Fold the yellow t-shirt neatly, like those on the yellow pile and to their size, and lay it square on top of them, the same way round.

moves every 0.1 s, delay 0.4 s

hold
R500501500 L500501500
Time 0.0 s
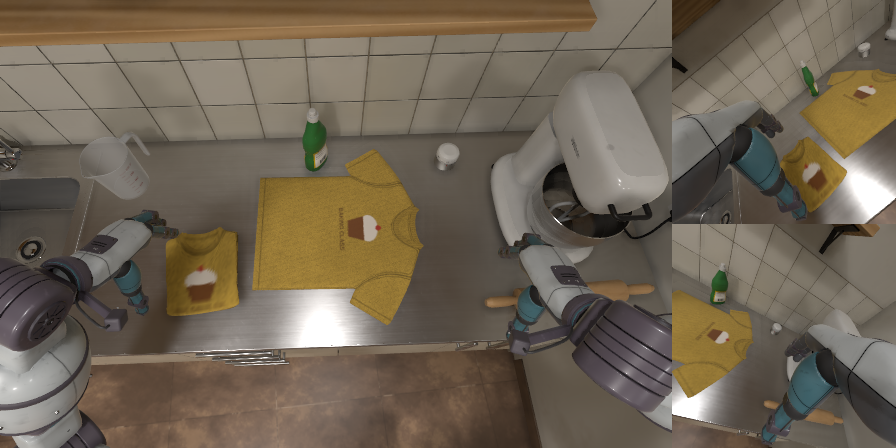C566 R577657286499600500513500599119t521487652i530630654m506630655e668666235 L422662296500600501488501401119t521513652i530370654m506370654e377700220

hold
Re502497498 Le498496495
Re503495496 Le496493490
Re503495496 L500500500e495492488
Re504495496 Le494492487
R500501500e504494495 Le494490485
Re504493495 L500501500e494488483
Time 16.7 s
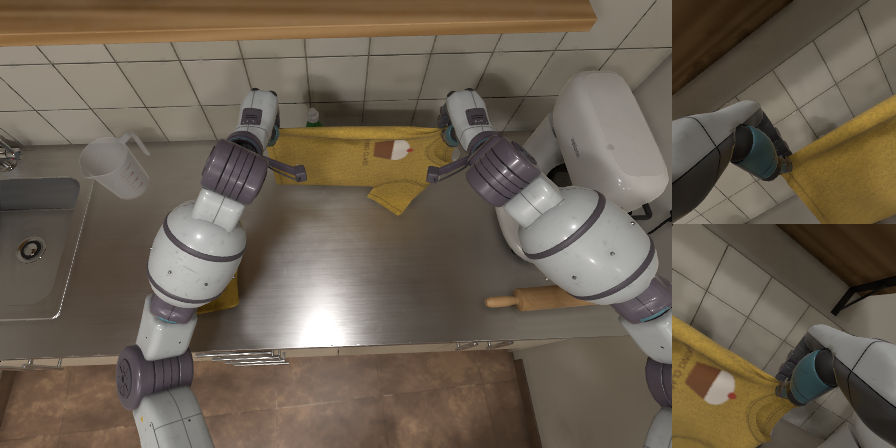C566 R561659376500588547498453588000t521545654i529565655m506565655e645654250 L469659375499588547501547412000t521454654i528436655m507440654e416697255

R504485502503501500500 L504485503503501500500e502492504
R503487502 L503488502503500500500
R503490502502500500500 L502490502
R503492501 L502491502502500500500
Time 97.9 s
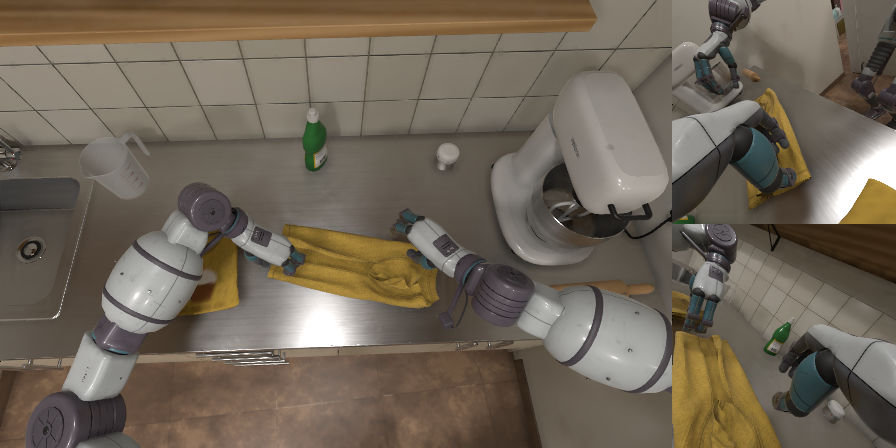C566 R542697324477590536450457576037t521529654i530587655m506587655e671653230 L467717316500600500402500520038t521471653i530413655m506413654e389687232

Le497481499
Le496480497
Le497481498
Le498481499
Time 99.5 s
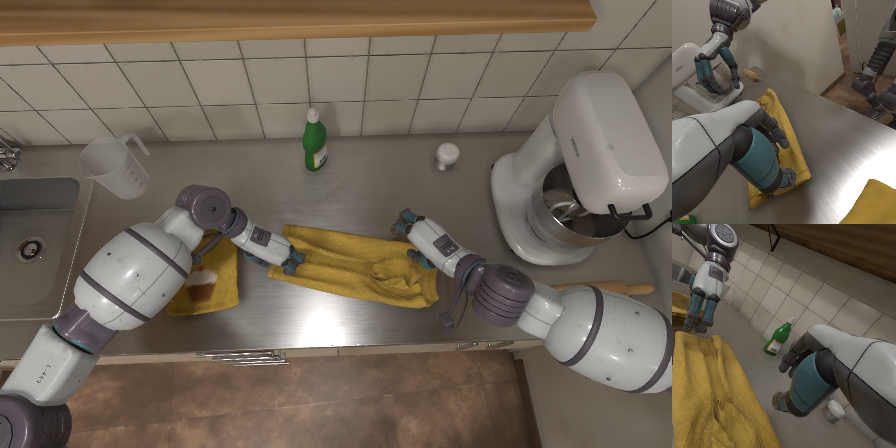C566 R542697324477590536450457576037t521529654i530587655m506587655e671653230 L467717316501600500402501520038t521471653i530413655m506413654e386658230

L500501500500497500500e498497498
L501502500500494500500e496498495
L501502500500492500500
L500504499500490500500
L500503500500489500500
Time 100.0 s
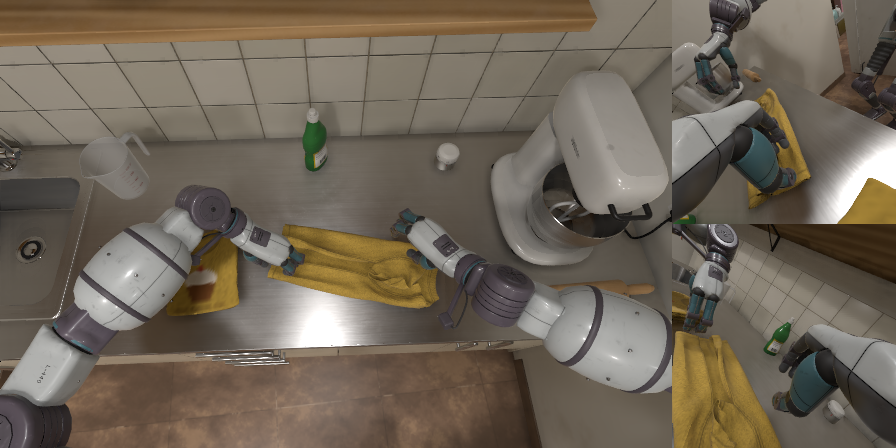C566 R542698324477590536450457576037t521529654i530587655m506587655e671653230 L467717316501600500402501519038t521471653i530413655m506413654e386657229

L500503500500490500500
L501502500501492500500
L501502500501493500500
hold
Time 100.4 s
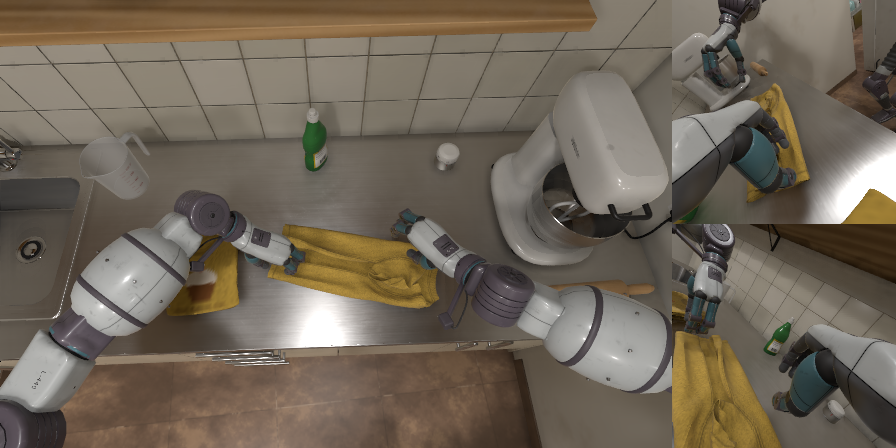C566 R542698324477590536450457576037t521529654i530587655m506587655e671653230 L467719316500600500400500506038t521471653i530413655m506413654e383658226

hold
hold
hold
R500500499499500500500
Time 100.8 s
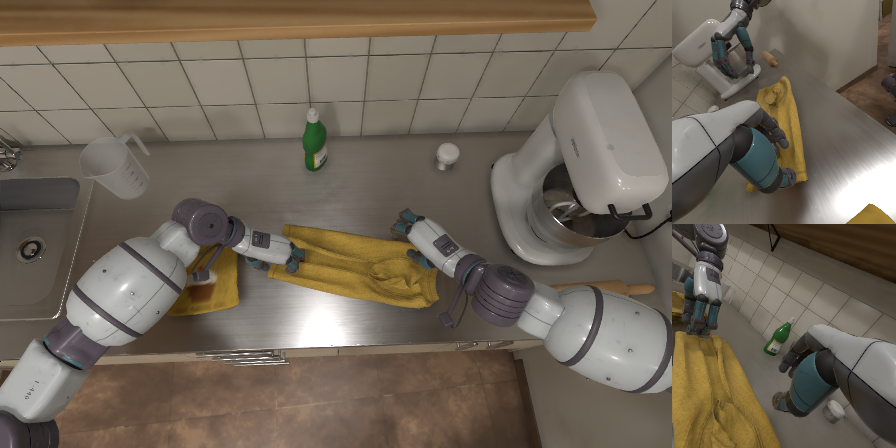C566 R542697324477590536450457576037t521529654i530587655m506587655e671653230 L467720316500600500400500494038t521471653i530413655m506413654e382658224

R499501498498500501500
R498501498497500503500
R497502497496501504500
R496502496495501504500
R495502494494501505500e500498500
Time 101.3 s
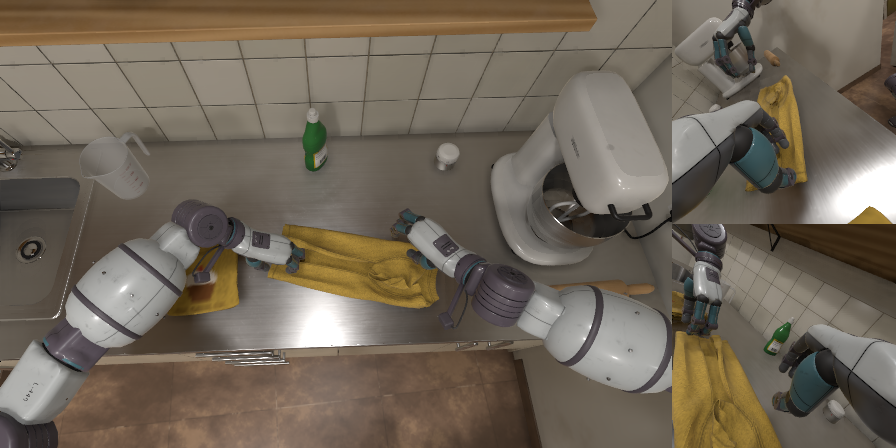C566 R542698324476591535450458576037t521529654i530587655m506587655e671652230 L467720316500600500400500494038t521471653i530413655m506413654e382658224

R494502493492501507500e500497500 Le500497499
R493502493491502508500e500498500
R493501492490502508500
R492501491489502509500 L500501499
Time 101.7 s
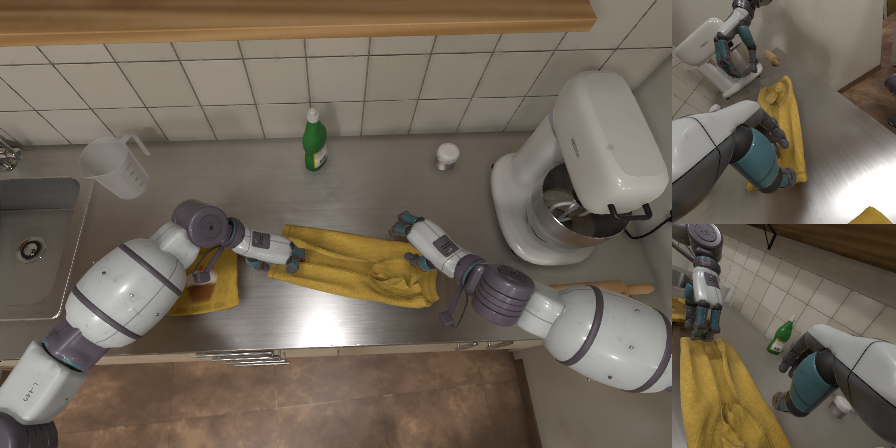C566 R540698322471591529454460579037t521529654i530587655m506587655e671653230 L467720316500600500400500494038t521471653i530413655m506413654e382659224

R491500490487503510500e499500501
R490500490486503511500e499499501
R489498489485503512500e499499501
R489497489484504513500e499500501
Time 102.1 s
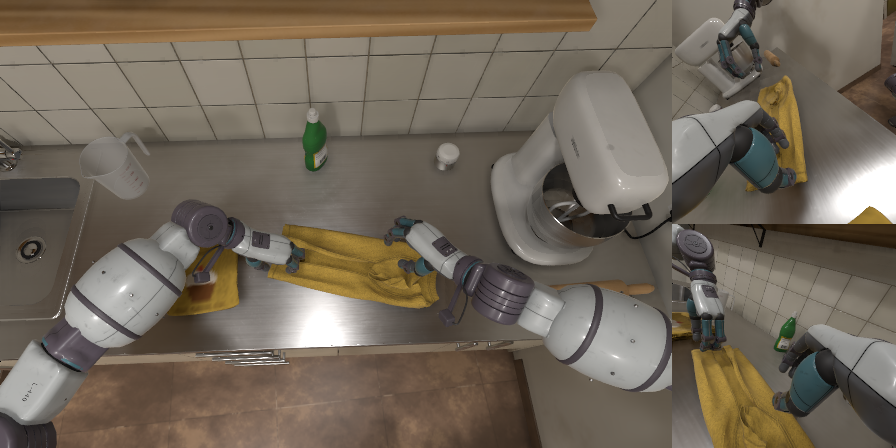C566 R537699318461591517460467586037t521529654i530587655m506587655e671653230 L467720316500600501400500494038t521471653i530413655m506413654e382658224

R489495490484505514500e500499500
R489494490482505514500
R489492490481505515500e499501501
R488491490480506516500e499500501
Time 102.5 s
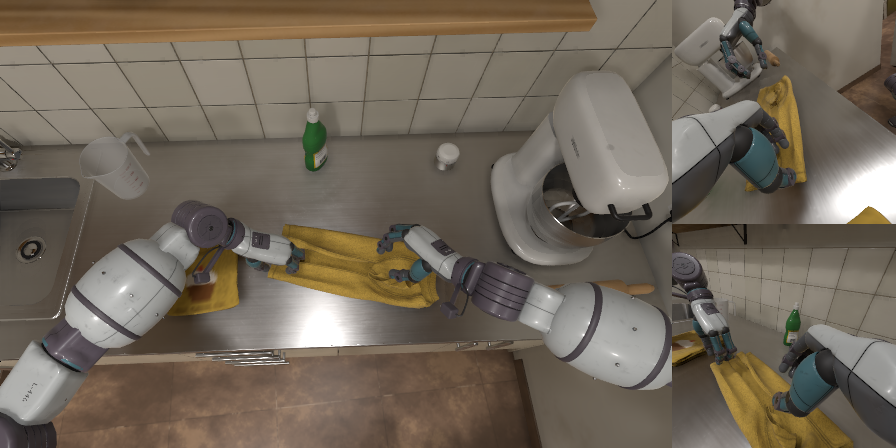C566 R531699312447585499469481593037t521529654i530587655m506587655e670652231 L467720315500600500400500494038t521471653i530413655m506413654e382658224

R488488492479507516500e499500501
R489486493478507516500e499500501
R490484495478507517500e499500501
R490485496477508517500e500502501 L500501500
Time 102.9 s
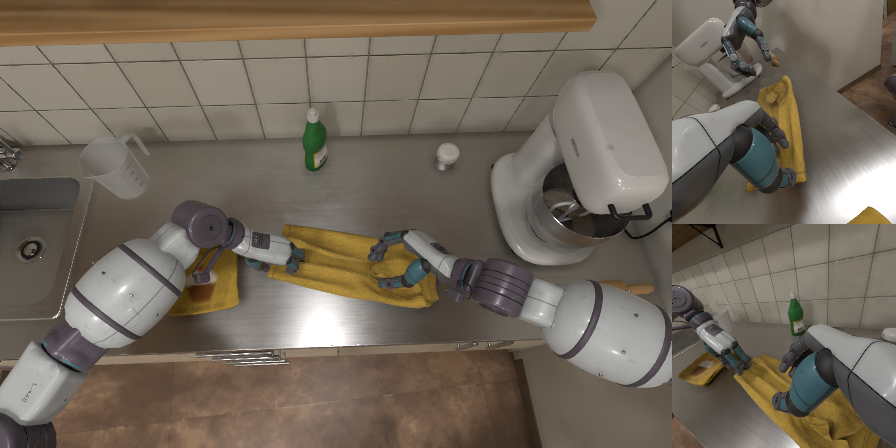C566 R526695307429568483479502598037t521529654i530587655m506587655e670652231 L467720316500600500400500494038t521471653i530413655m506413654e382658224

R491483499475508518500e501502500
R493480501475509518500e500500500
R495479504474509518500e499500501
R496482506473509518500e500503501
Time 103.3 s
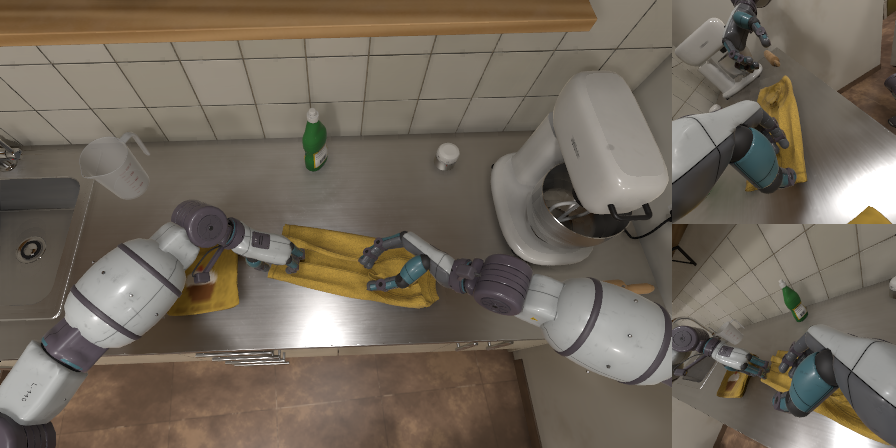C566 R520688303413541473485531594037t521529654i530587655m506587655e670653231 L467720315500600500400500494038t521471653i530413655m506413654e382658224

R497481509473510518500e499502501 Le500502500
R498481511472510518500e499500501 Le499500500
R500481513471510518500e498501502
R503485516471510518500e500502501 Le500499500
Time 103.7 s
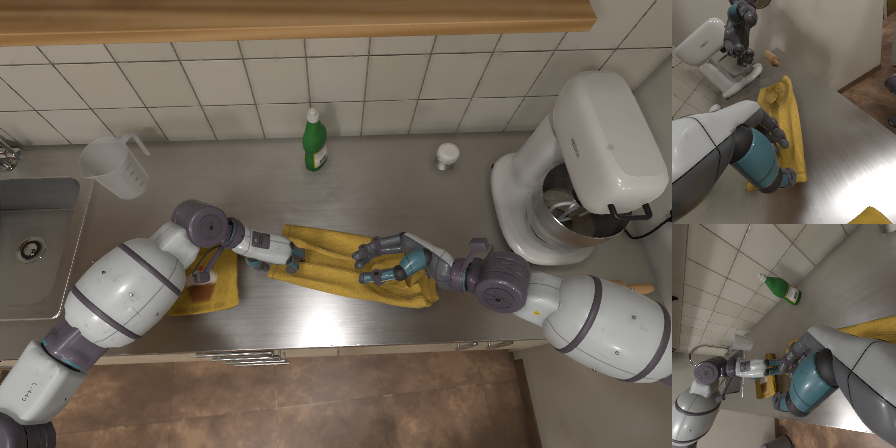C566 R517677304403505476484562577037t521529654i530587655m506587655e669653231 L467720315500600500400500494038t521471653i530413655m506413654e382658224

R505486518471511518500e499500501
R506487519470511518500e499500501
R507491520469510518500e499501501 Le500501500
R508493521470510518500e499501501 Le499501500
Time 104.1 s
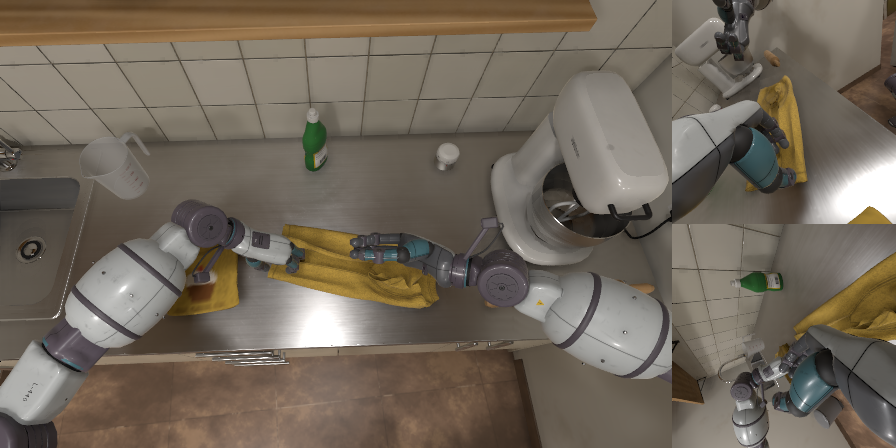C566 R516668310404472497474584547037t521529654i530587655m506587655e669653232 L467720315500600500400500494038t521471653i530413655m506413654e382658224

R510497521469511518500e499501501
R511501521469511517500e500501501 Le499501500
R511501520469510517500e499500501
R511504519469510517500e498501502
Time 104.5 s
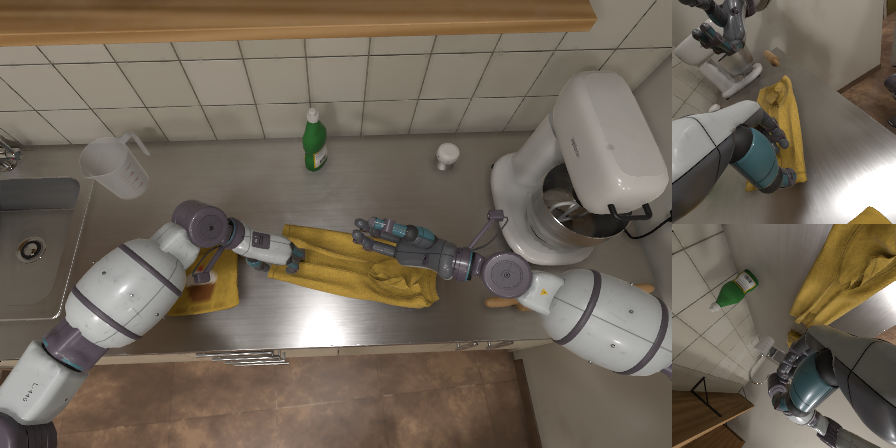C566 R519662321416454529455589512037t521529654i530587655m506587655e668653232 L467719316500600501400501494038t521471653i530413655m506413654e382658224

R511506518470510517500e499500501 Le499501500
R511512516470509516500
R510511515470509516500
R510515512470509516500
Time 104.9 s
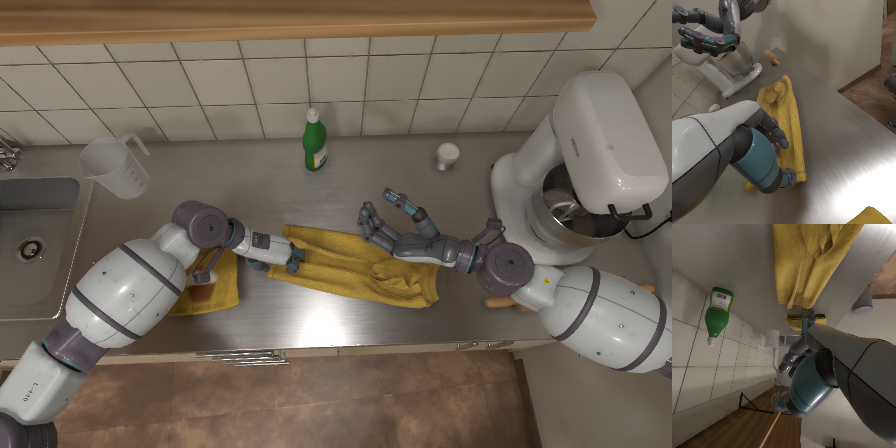C566 R525662331436457564433572481037t521529654i530587655m506587655e668653233 L467720316500600501400501494038t521471653i530413655m506413654e382658224

R509515510470509516500
R509515508471509515500
R507515506472508515500
R506516503472508514500e499500501 Le499500500
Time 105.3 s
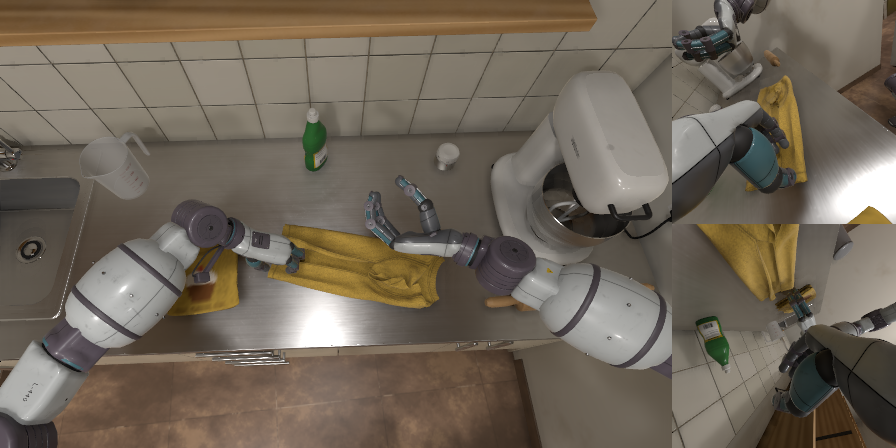C566 R530668339455480587415540465037t521529654i530587655m506587655e668653233 L467720316500600500400500494038t521471653i530413655m506413654e382658224

R504516501473507514500e499500501
R504516499472507514500e500500500
R503513498474507513500e499501501
R501516497475507513500e498501502
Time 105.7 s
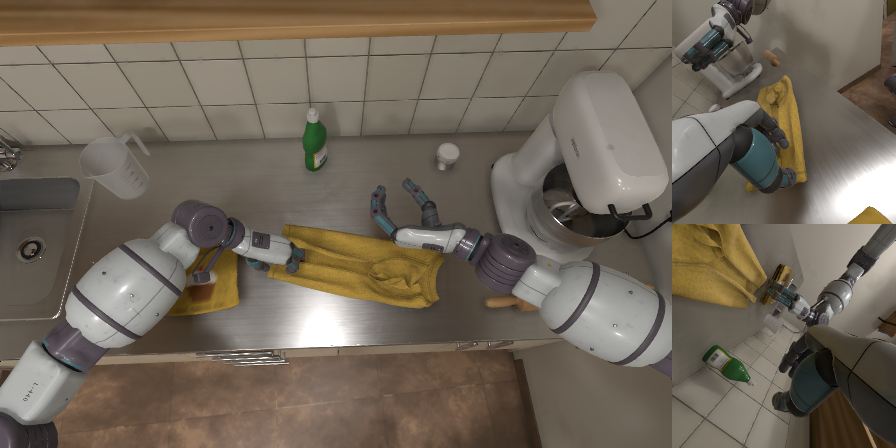C566 R534676343468511594406504467037t521529654i530587655m506587655e667653233 L467720316500600501400500494038t521471653i530413655m506413654e382658224

R500512496476506512500e499500501
R500511494477505511500e500499500
R499510493479505511500e500500500
R498509493480505511500e499501501
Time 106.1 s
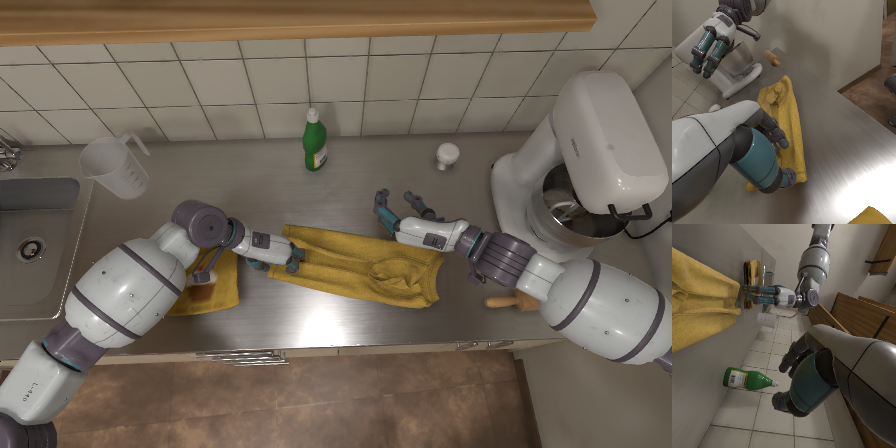C566 R536683342472539587405477480037t521529654i530587655m506587655e667654233 L467720316500600500400500494038t521471653i530413655m506413654e382658224

R498508493481505510500e500499500
R498507493482504509500e500499500
R497505493483504508500e499501501
R497504493484503507500e499500501
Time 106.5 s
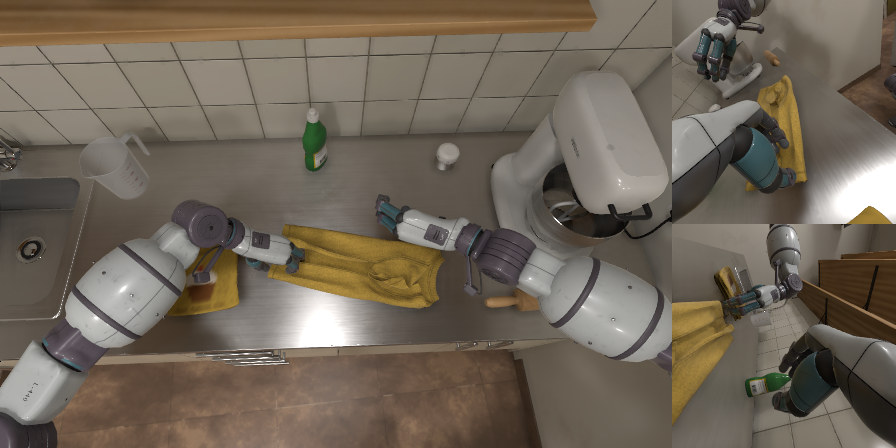C566 R535690339469565570411455502037t521529654i530587655m506587655e667654234 L467720316500600501400501494038t521471653i530413655m506413654e382658224

R497504493485503507500
R498502494487503507500
R498502495489502506500e499501501
R498501496490502505500e500499500
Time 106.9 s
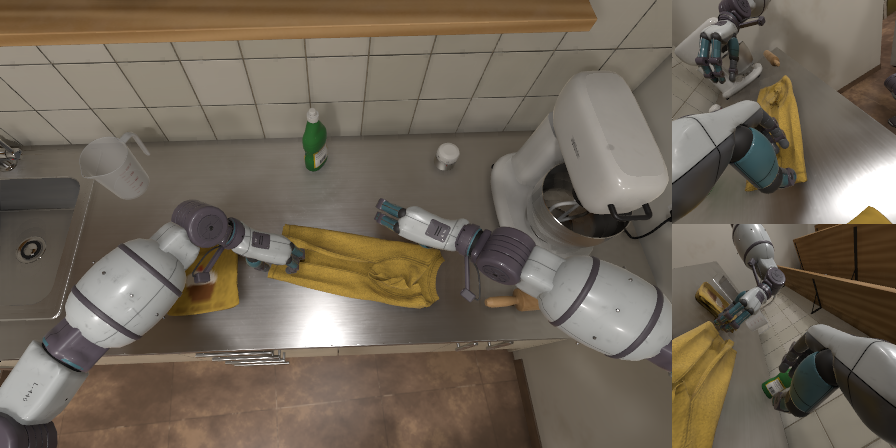C566 R534693335464577552418447521037t521529654i530587655m506587655e667654234 L467720316500600501400501494038t521471653i530413655m506413654e382658224

R497501496491502504500e500499500
R498501496492502504500
R498499497494501503500
R499501497496501502500
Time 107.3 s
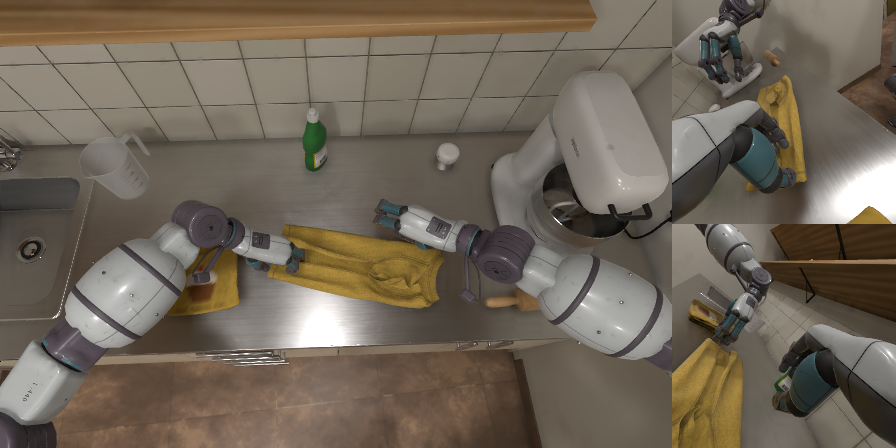C566 R533694332458582538424445535037t521529654i530587655m506587655e666654234 L467720316500600500400500494038t521471653i530413655m506413654e382658224

R499500498498500501500
R500500499499500501500
hold
hold
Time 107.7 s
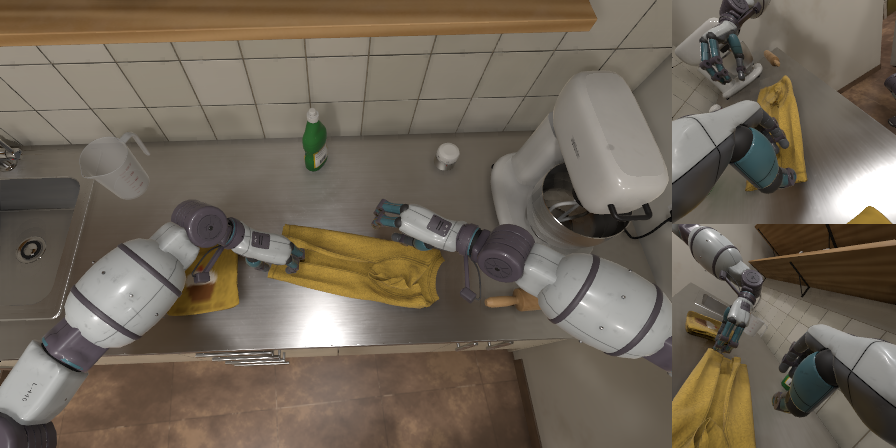C566 R532695330454584530428446543037t521529654i530587655m506587655e666654234 L467720316500600500400500494038t521471653i530413655m506413654e382658224

hold
R500500500499499499500e500498500
R501501499499499498500e499498501 Le499499500
R503502498498498496500e499501501
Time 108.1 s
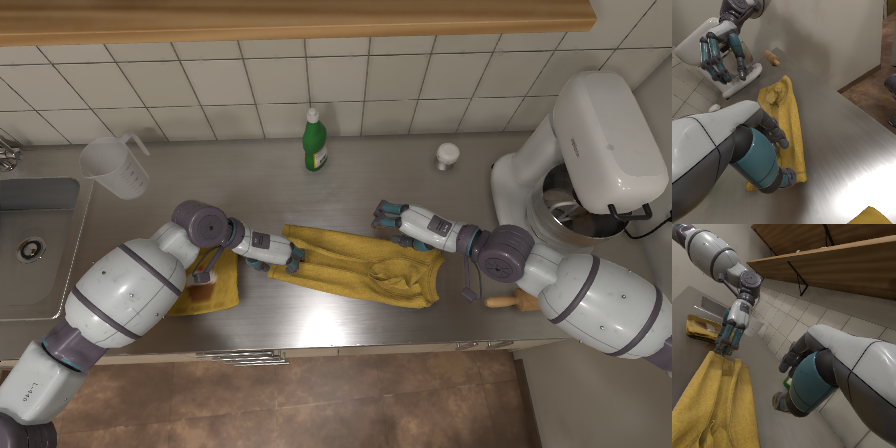C566 R532695330453584529429445544037t521529654i530587655m506587655e667655234 L467720316500600500400500494038t521471653i530413655m506413654e382658224

R505502497497496494500
R506507496496494492500
R506508496496494491500
R506511496496494490500
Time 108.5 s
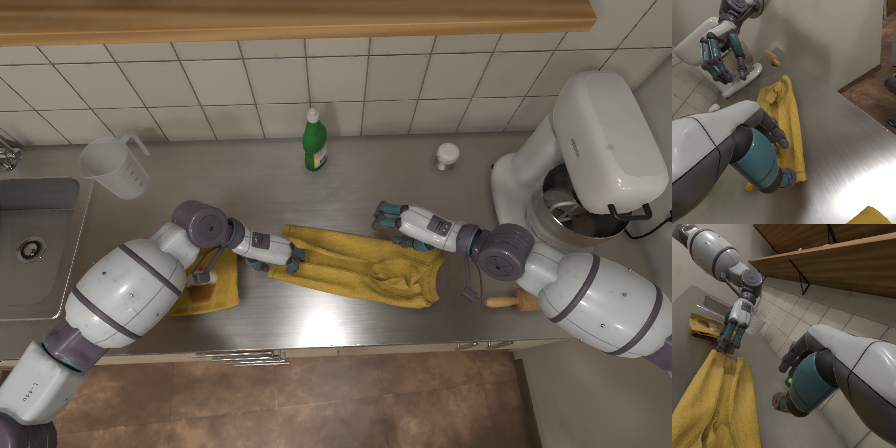C566 R532695329456586527426448543037t521529654i530587655m506587655e666654234 L467719316501600501400501494038t521471653i530413655m506413654e382658224

R505512496496493490500
R504514496496494491500e491495507
R504517496496494491500
R504517497496494490500
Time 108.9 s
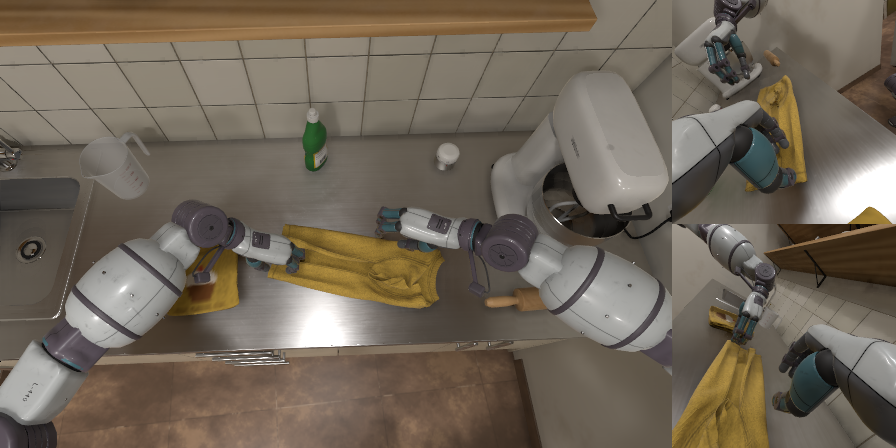C566 R536699327466592518416461539037t521529654i530587655m506587655e665656236 L467720316500600500400500494038t521471653i530413655m506413654e382658224

R503520496495494490500
R503519497496494490500
R502521496496494490500e486496510
R502522497496494491500e486497510
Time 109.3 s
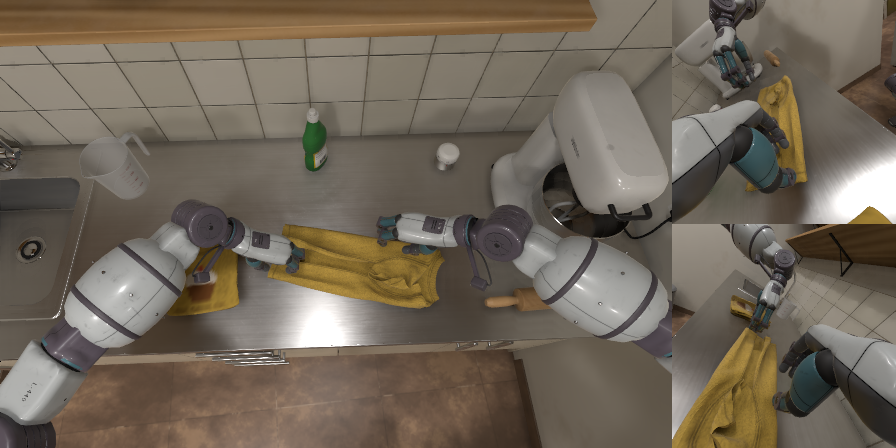C566 R538707325478597510409476532037t521529654i530587655m506587655e661655239 L467720316500600500400500494038t521471653i530413655m506413654e382657224

R500522497497495492500
R501524497498496493500
R500522497498497494500
R500517498
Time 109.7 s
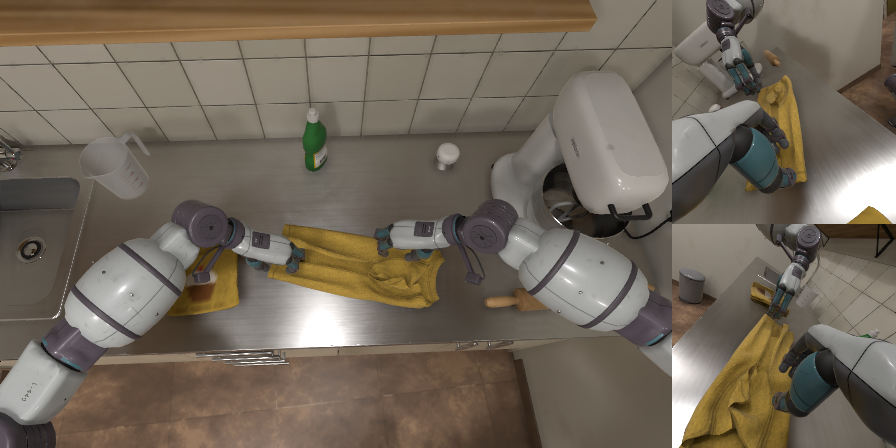C566 R540716323491600503403491524037t521529654i530587655m506587655e655655243 L467720316500600501400500494038t521471653i530413655m506413654e382657224

R500509499500499498500
R501504500
R500501500
hold
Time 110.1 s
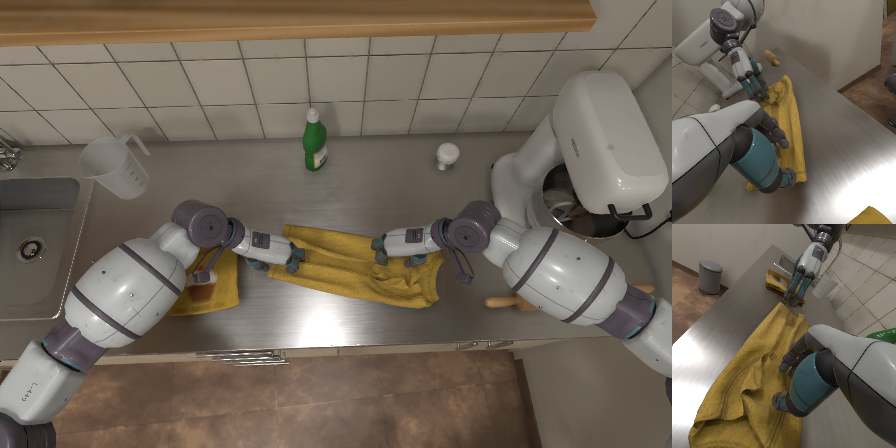C566 R540726322499600500402499520037t521529654i530587655m506587655e652657246 L467720316500600500400500494038t521471653i530413655m506413654e382657224

hold
R499500499
R499500497e501496499
R498500493e502493498
R497500490e502495498
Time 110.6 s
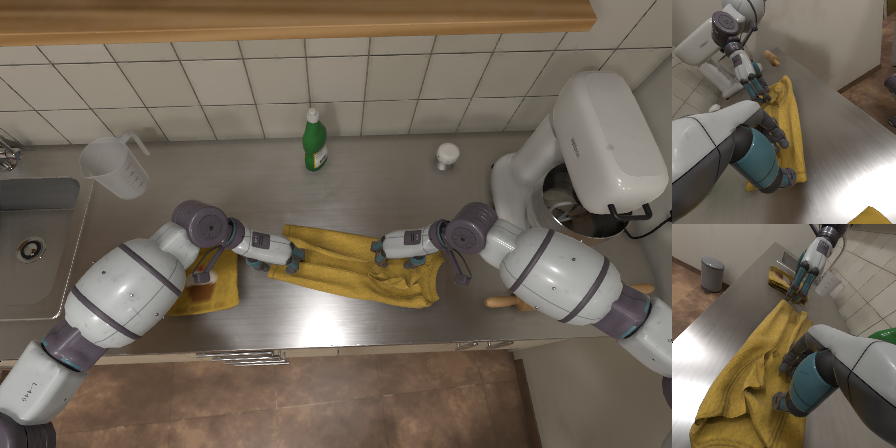C566 R540727322500600500402500520037t521529654i530587655m506587655e651657246 L467720316500600500400500494038t521471653i530413655m506413654e382657224

R496500488
R496501487
R495501486
R495499487
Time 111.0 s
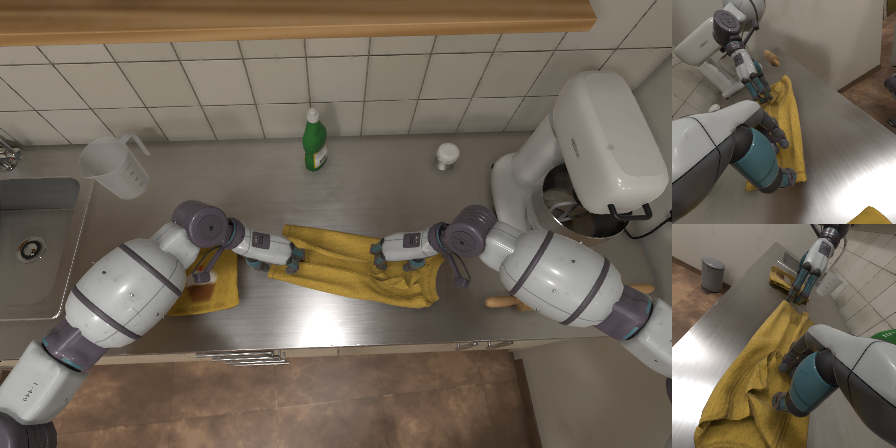C566 R539727319500600500402500520037t521529654i530587655m506587655e652655246 L467720316500600500400501494038t521471653i530413655m506413654e382657224

R495500487
R496500487
R496500486e502494498
R496500486e503493497
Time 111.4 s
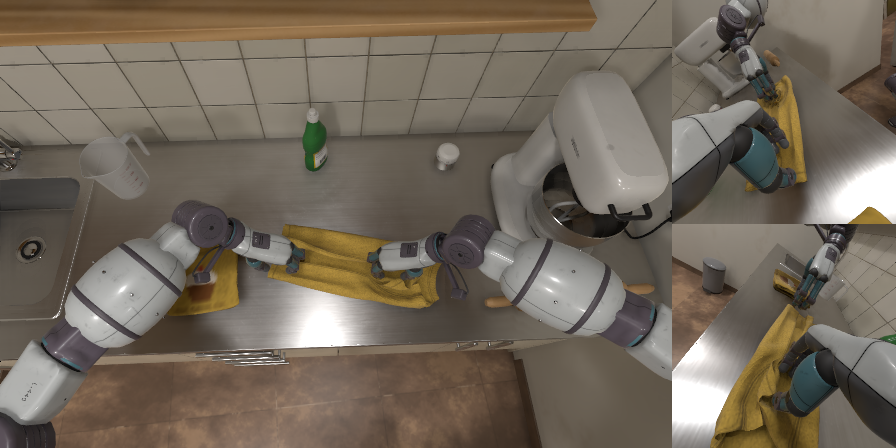C566 R537727313500600500402500520037t521529654i530587655m506587655e654654244 L467720316500600500400501494038t521471653i530413655m506413654e382657224

R495499487e502495498
R495498487e502496498
R496501486e502497498
R495498486e502494498
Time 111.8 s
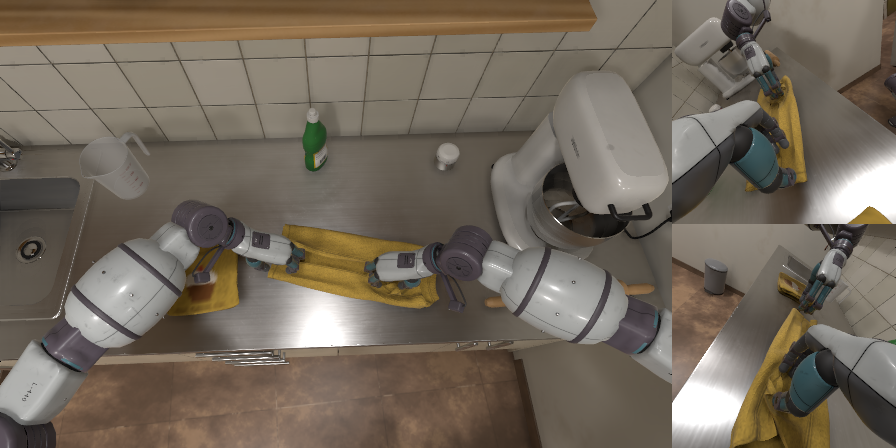C566 R536727307500600500402500520037t521529654i530587655m506587655e655652243 L467720315500600500400500494038t521471653i530413655m506413654e382658224

R495498487
R496497488
R497493491
R497490494
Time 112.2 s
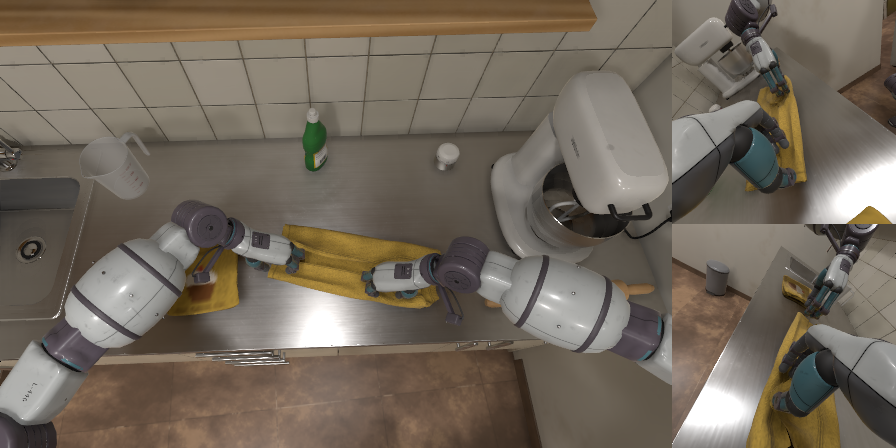C566 R533726301500600500402500520037t521529654i530587655m506587655e656650242 L467720316501600501400501494038t521471653i530413655m506413654e382658224

R497487496
R497486498
R497487500e497490500
R496488502
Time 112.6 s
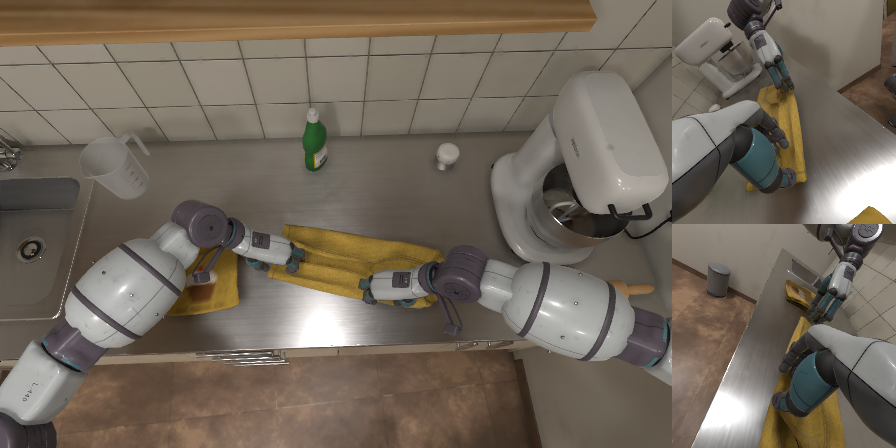C566 R532724297500600500402500520037t521529654i530587655m506587655e657648241 L467720316500600500400501494038t521471653i530413655m506413654e382658224

R496488505
R496489507
R495490508
R495491508
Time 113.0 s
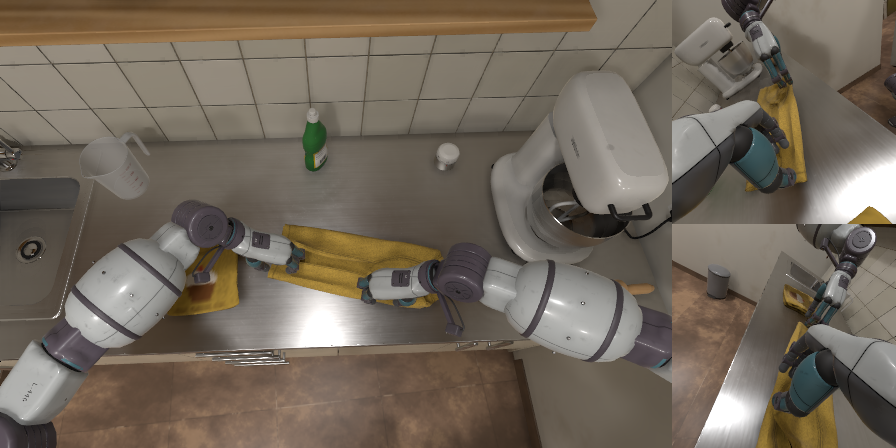C566 R531718297500600500402500520037t521529654i530587655m506587655e656644241 L467720316500600501400500494038t521471653i530413655m506413654e382657224

R496494507
R498497505
hold
hold
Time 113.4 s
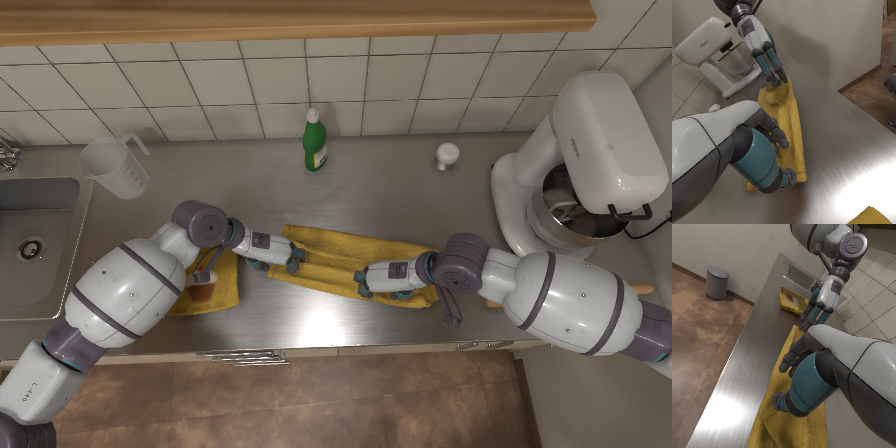C566 R529713300500600500402500520037t521529654i530587655m506587655e653644243 L467720316500600500400500494038t521471653i530413655m506413654e382658224

hold
R499499502
R497499506
R493500512
R489501518e485502510
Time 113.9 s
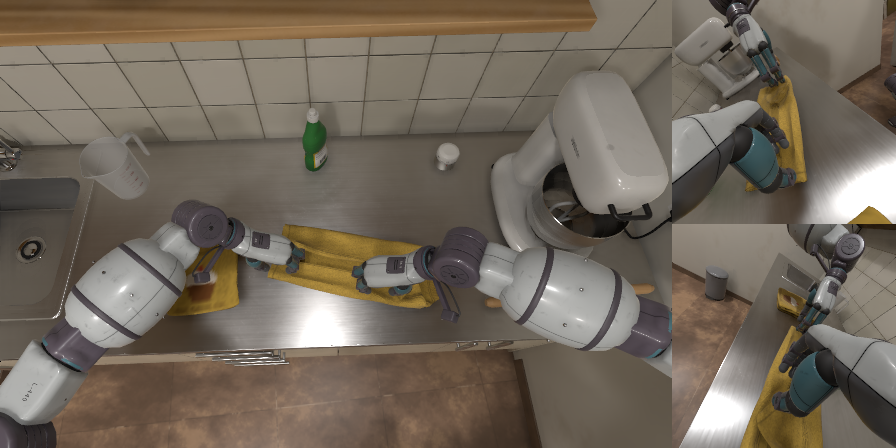C566 R528712301500600500402500520037t521529654i530587655m506587655e652644243 L467720316500600500400500494038t521471653i530413655m506413654e382658224

R485501523e479500513
R483500528
R480500529
R479502529 L500503500
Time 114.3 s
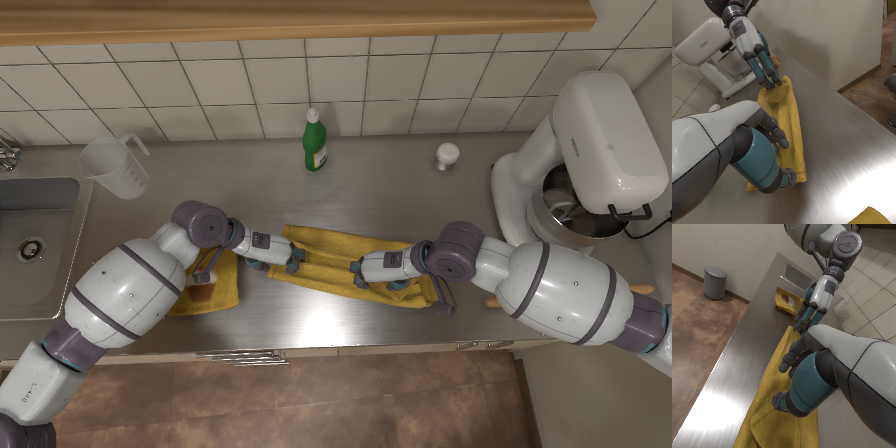C566 R525712306500600500402500520037t521529654i530587655m506587655e648644246 L467720316500600501400500494038t521471653i530413655m506413654e382658224

R478501528
R477501527e469503514
R477501525 L500501500
R477500523
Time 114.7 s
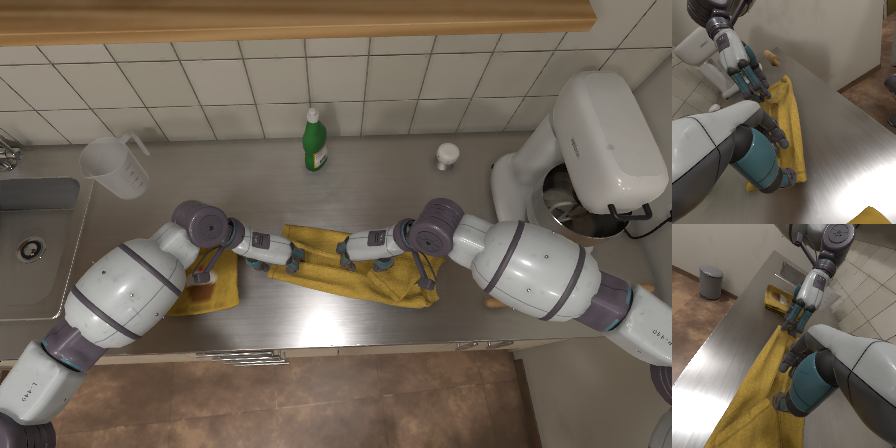C566 R517712318500600499402500520037t521529654i530587655m506587655e636647253 L467720316500600500400500494038t521471653i530413655m506413654e382657224

R477500521 L500501500
R477502519e470502509 L500502500
R476501517
R475501516 L499501500
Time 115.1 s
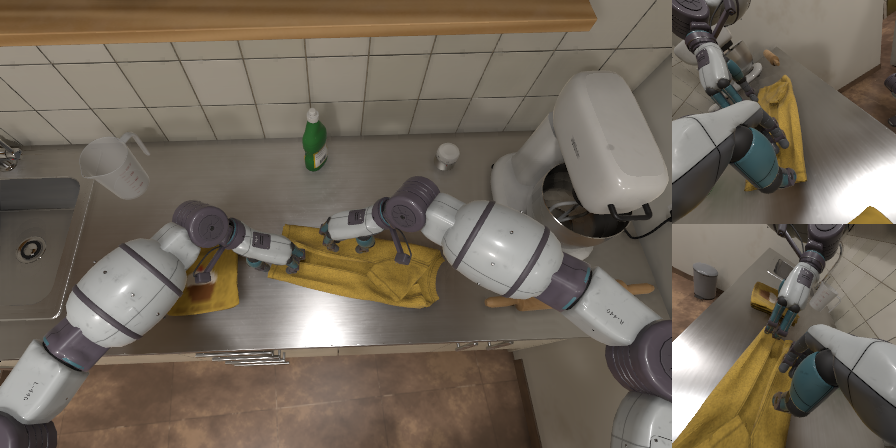C566 R506713329500600499402500520037t521529654i530587655m506587655e622650259 L467720316500600500400500494038t521471653i530413655m506413654e382658224

R475502514 L500501500
R476504512 L500503500
R475508511e471506504 L500504501
R474514510e470507503 L500505501
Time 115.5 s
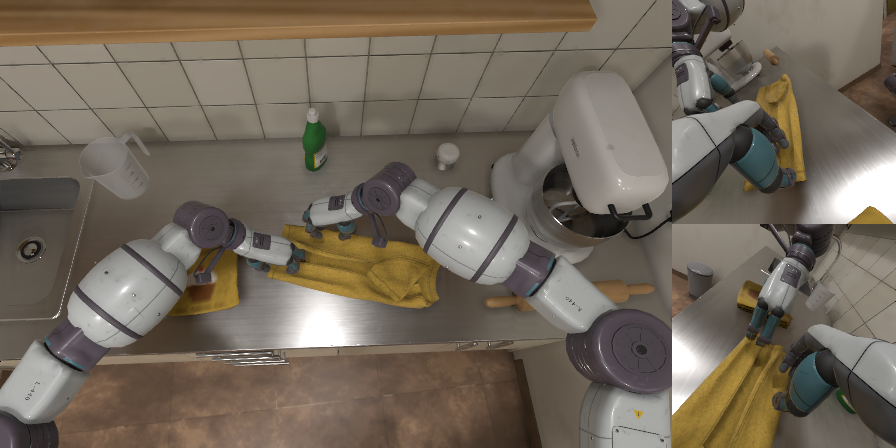C566 R496713337500600499402500520037t521529654i530587655m506587655e608652262 L467721316500600500400500494038t521471653i530413655m506413654e382658224

R474517508e471513503 L501506500
R475519506e475523502 L500506500
R479518505e477521502 L501505500
R484514503e482513501 L501505500
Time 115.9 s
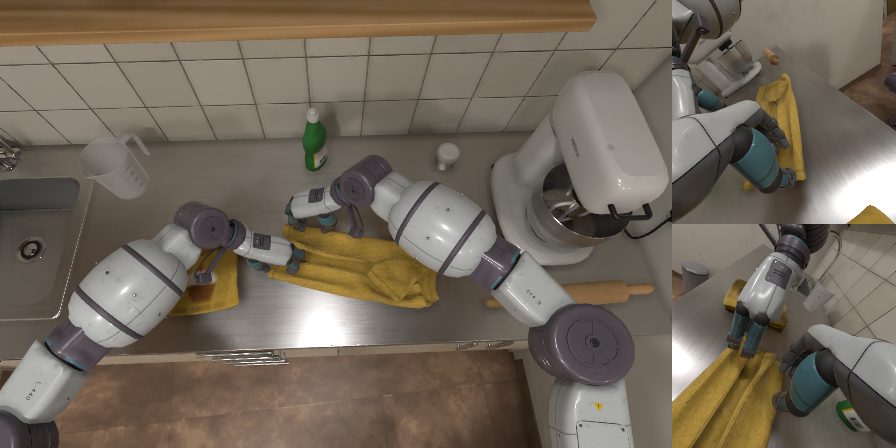C566 R485717341500600499402500520037t521529654i530587655m506587655e594656264 L467723316500600500400500494038t521471653i530413655m506413654e382659225

R489508502
R494505501 L500501500
R497502500
hold
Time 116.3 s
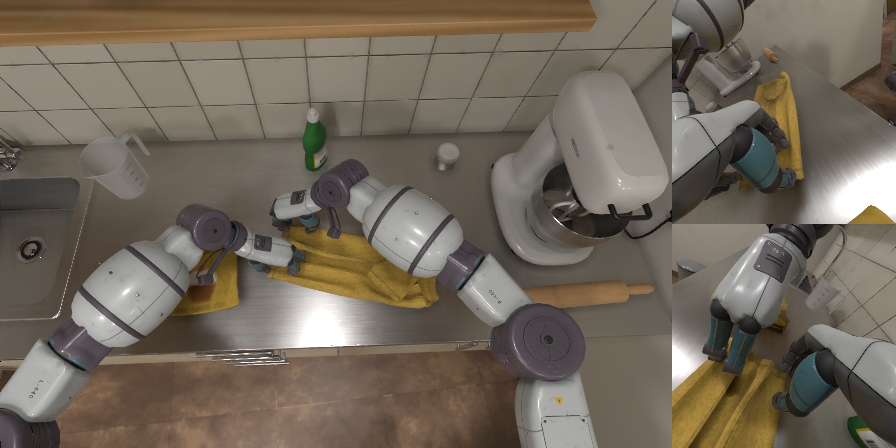C566 R475724343500600499402500520037t521529654i530587655m506587655e584664265 L467725316500600500400500494038t521471653i530413655m506413654e382659225

hold
hold
R501502500 L500503500
R501505500 L501505499
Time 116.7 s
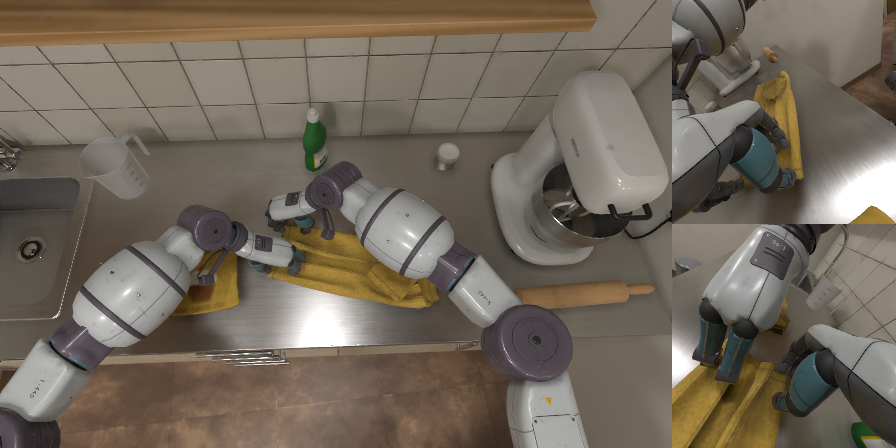C566 R473726344500600500402500520037t521529654i530587655m506587655e582665265 L467725316500600500400500494038t521471653i530413655m506413654e382659225

R501507500 L502506499
R501507500 L502506500
R501506500 L501506500
R501505500 L501506500
R500503500
